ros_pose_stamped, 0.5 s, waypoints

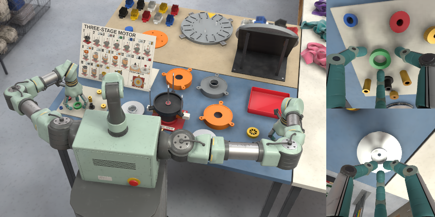R 335 -642 876, 0 0 -100, -15 -99 0, 13, tips 0 -15 146, 12 7 147, -13 7 147. L 498 359 823, 0 0 -100, 96 28 0, 61, tips 0 39 146, 33 -19 147, -33 -19 147. Base. Camera -742 -261 2211, 67 9 -74, 13 -99 0
right_pose: {position: {x: 0.3352, y: -0.6424, z: 0.8764}, orientation: {x: -0.997, y: 0.074, z: -0.002, w: 0.000}}
right_gripper: {position: 0.0132}
right_thumb: {thumb_x: 0.0000, thumb_y: -0.0148, thumb_z: 0.1464}
right_index: {index_x: 0.0125, index_y: 0.0071, index_z: 0.1467}
right_middle: {middle_x: -0.0126, middle_y: 0.0073, middle_z: 0.1469}
left_pose: {position: {x: 0.4977, y: 0.3591, z: 0.8233}, orientation: {x: -0.600, y: -0.800, z: 0.002, w: 0.002}}
left_gripper: {position: 0.0611}
left_thumb: {thumb_x: 0.0000, thumb_y: 0.0390, thumb_z: 0.1463}
left_index: {index_x: 0.0332, index_y: -0.0190, index_z: 0.1467}
left_middle: {middle_x: -0.0333, middle_y: -0.0190, middle_z: 0.1467}
base: {forward: 0.0000, left: 0.0000, turn_left: 0.000}

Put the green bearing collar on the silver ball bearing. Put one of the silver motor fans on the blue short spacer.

right_pose: {position: {x: 0.3348, y: -0.6392, z: 0.8339}, orientation: {x: -0.997, y: 0.078, z: -0.001, w: 0.001}}
right_gripper: {position: 0.0658}
right_thumb: {thumb_x: 0.0000, thumb_y: -0.0413, thumb_z: 0.1464}
right_index: {index_x: 0.0351, index_y: 0.0207, index_z: 0.1466}
right_middle: {middle_x: -0.0351, middle_y: 0.0209, middle_z: 0.1468}
left_pose: {position: {x: 0.4978, y: 0.3592, z: 0.8234}, orientation: {x: -0.600, y: -0.800, z: 0.002, w: 0.001}}
left_gripper: {position: 0.0409}
left_thumb: {thumb_x: 0.0000, thumb_y: 0.0285, thumb_z: 0.1463}
left_index: {index_x: 0.0229, index_y: -0.0131, index_z: 0.1463}
left_middle: {middle_x: -0.0229, middle_y: -0.0132, middle_z: 0.1463}
base: {forward: 0.0000, left: -0.0002, turn_left: 0.000}
